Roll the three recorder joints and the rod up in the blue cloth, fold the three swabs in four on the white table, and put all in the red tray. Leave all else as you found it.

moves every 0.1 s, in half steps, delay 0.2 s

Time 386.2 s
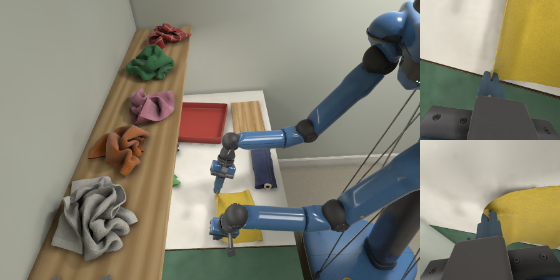C543 R482763449470587462594533501002e579716487 L482763397467592523594533502002e582717388

R500500500
hold
hold
hold
hold
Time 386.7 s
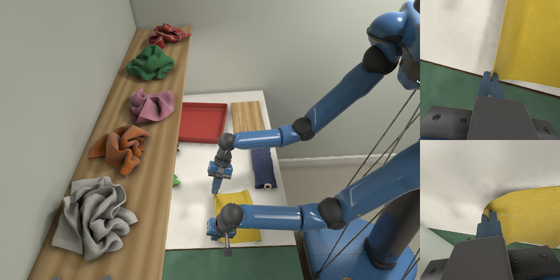C543 R480763449472588462595531501002e575712487 L481763397469593522595531502002e579715388

hold
R502500499
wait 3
R511494501501500504500 L509494502501500504500
R523486501502500508500 L523486500502500508500
R542478500501500510500 L541478498503502510500
R556468498501502510500 L554470501503502510500
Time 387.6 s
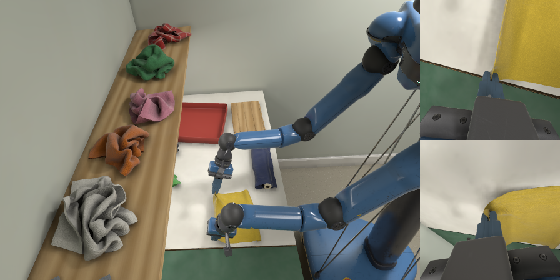C543 R481763449471588462595532502002e577714487 L482763397468592522595532502002e580716388

R566464499500502508500 L567464501502500508500
R573462501500500508500 L573460501502500508500
R575460501500500508500 L575460501502502508500
R575460499502500508500 L575462499502502508500
R568464499502500508500 L568464499502502508500
